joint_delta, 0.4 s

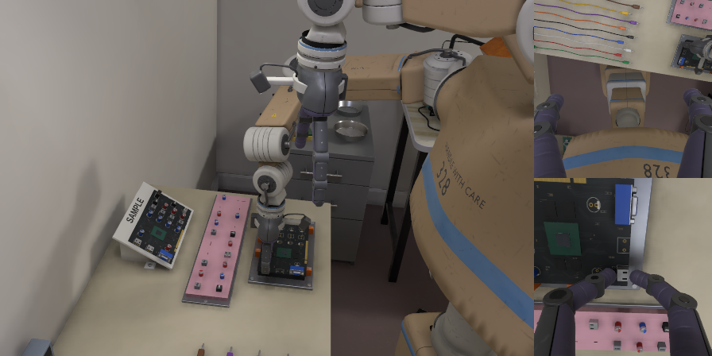R joints 78 36 -104 99 -70 -13 74, 353 -265 43, 0 0 -100, 21 98 0, 14, tips 0 -16 146, 0 15 146. L joints 158 -16 -133 74 -31 78 -72, 347 9 470, 0 0 -100, 0 -100 0, 126, tips 0 75 146, 0 -74 147. Torso joints 570. Base. Camera 493 626 848, -12 -83 -54, -99 11 6

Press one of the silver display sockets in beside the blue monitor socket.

R511504506512487507509492t500504501i500496501
